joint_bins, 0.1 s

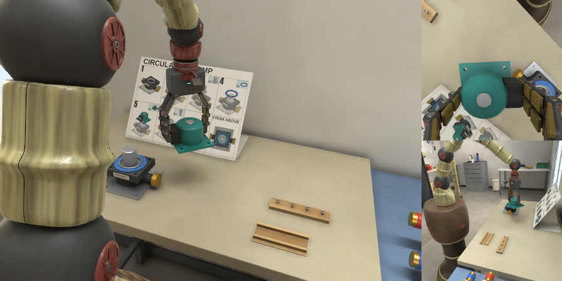R joints -26 21 17 91 0 50 -35, 574 264 173, 0 0 -100, -87 49 0, 99. Torso joints 259. Base. Camera -78 -266 618, 72 49 -49, 58 -81 4

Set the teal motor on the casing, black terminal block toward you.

118 125 129 131 126 127 113 174 128 128 128 128
